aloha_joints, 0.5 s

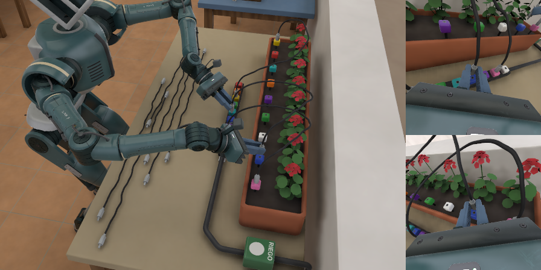R joints 90 47 -81 62 -75 38 -22, 731 -300 177, 78 42 -47, 47 -88 0, 13. L joints 99 23 -107 98 -149 43 82, 607 -29 93, 78 -42 -47, -47 -88 0, 13. Torso joints 252. Base. Camera 735 -1097 1000, -15 70 -70, 98 21 0
[1.722, 0.395, -1.874, 1.705, -2.597, 0.757, 1.436, 0.12, 1.575, 0.819, -1.409, 1.082, -1.314, 0.669, -0.376, 0.12, 0.252, 0.000, 0.000, 0.000]

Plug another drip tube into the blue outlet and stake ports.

[1.692, 0.379, -1.869, 1.693, -2.628, 0.766, 1.449, 0.00, 1.559, 0.827, -1.421, 1.115, -1.334, 0.639, -0.347, 0.00, 0.252, 0.000, 0.000, 0.000]
